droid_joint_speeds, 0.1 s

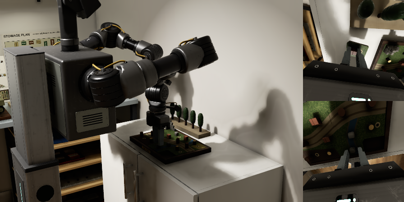R joints 102 1 -113 119 -65 0 26, 382 -38 854, 1 -1 -100, -1 -100 1, 28. L joints 105 30 -119 96 -67 11 -33, 545 258 877, -1 -1 -100, -14 -99 1, 17. Torso joints 688. Base. Camera -432 -1379 1481, 49 83 -28, 86 -51 -3

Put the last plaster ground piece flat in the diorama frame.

[0.27, 0.57, 0.05, 0.46, -0.02, 0.20, -0.03, 0.45, 0.15, -0.36, 0.29, 0.48, -0.08, 0.06, 1.02, 1.00, -0.008, 0.000, 0.000, 0.00]
